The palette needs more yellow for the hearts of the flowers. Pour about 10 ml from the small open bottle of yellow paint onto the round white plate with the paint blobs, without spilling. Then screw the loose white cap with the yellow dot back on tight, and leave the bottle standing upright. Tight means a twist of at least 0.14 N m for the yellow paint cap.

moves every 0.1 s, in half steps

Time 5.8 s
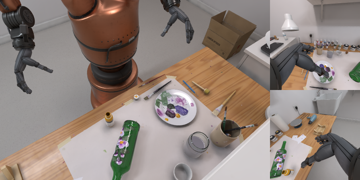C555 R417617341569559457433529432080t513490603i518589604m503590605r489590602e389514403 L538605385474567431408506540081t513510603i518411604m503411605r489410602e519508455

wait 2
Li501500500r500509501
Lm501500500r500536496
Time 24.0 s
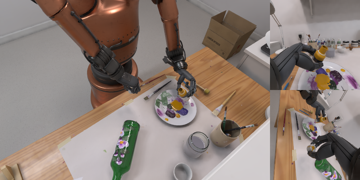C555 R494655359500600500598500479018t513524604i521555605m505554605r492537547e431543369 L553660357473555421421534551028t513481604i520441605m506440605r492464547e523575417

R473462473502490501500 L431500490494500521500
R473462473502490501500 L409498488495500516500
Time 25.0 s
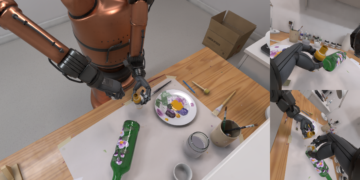C555 R478643342500600500600500497018t513524604i521555605m505554605r492537547e397554370 L500661347460536416413512547028t513481604i520441605m506440605r492464547e502576413

R468500469500492500500 L409508469495500516500
R470504470500490500500 L410508468495500516500
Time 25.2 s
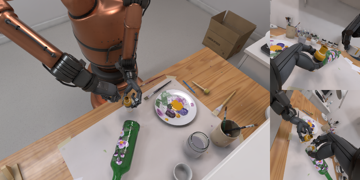C555 R475643340500600500600500499018t513524604i521555605m505554605r492537547e394558371 L492662344459533415412509546028t513481604i520441605m506440605r492464547e498580412

R478510477500492500500 L417514468496498515500
R484516482500496500500 L428520472498500512500
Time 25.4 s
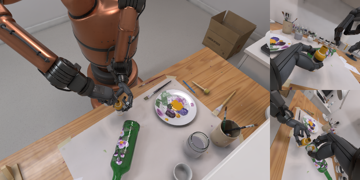C555 R472644336500600500600500503018t513524604i521555605m505554605r492537547e392561371 L483663341457529414411504546028t513481604i520441605m506440605r492464547e494584413

R492524491 L446530474498500506500
R497530497 L464538478
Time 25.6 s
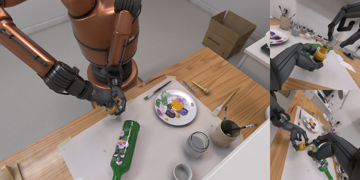C555 R471647335500600500600500504018t513524604i521555605m505554605r492537547e392564370 L474666337456526414411501546028t513481604i520441605m506440605r492464547e490589414

R498530499 L477534487
R500524500 L488526493
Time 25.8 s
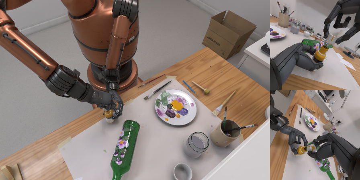C555 R471650334500600500600500504018t513524604i521555605m505554605r492537547e392566370 L471670335456526414411501546028t513481604i520441605m506440605r492464547e488595415

R500518503 L497518497
R499510502 L500510500
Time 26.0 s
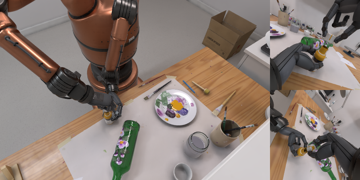C555 R471652334500600500600500504018t513524604i521555605m505554605r492537547e392568369 L471673334456526414411501546028t513481604i520441605m506440605r492464547e488597416

R500504500
L499502502502500501500
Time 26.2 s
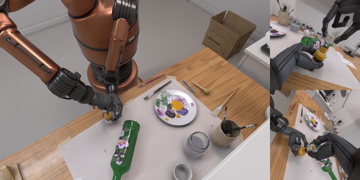C555 R471653334500600500600500504018t513524604i521555605m505554605r492537547e392568369 L471673334456526414411502546028t513481604i520441605m506440605r492464547e487598416

hold
Rt502513497i498490497
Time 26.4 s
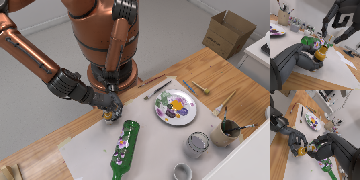C555 R471653334500600500600500504018t513524604i521555605m505554605r492537547e393568369 L471673334456526414411501546028t513481604i520441605m506440605r492464547e488598416

R500500500500498500500
hold
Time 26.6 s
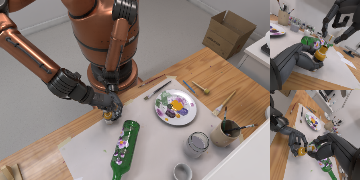C555 R471653334500600500600500505018t513524604i520555605m505554605r492537547e393568369 L471673334456526414411501546028t513481604i520441605m506440605r492464547e488598416

R499504502
R499508502
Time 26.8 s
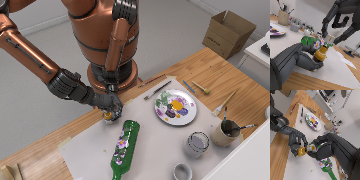C555 R471653334500600500600500505018t513524604i520555605m505554605r492537547e393569369 L471673334456526414411501546028t513481604i520441605m506440605r492464547e488598416

R497512500
R497512500
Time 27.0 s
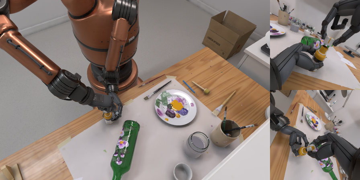C555 R470655334500600500600500505018t513524604i520555605m505554605r492537547e393570369 L471673334456526414411501546028t513481604i520441605m506440605r492464547e488598416

hold
R499502502
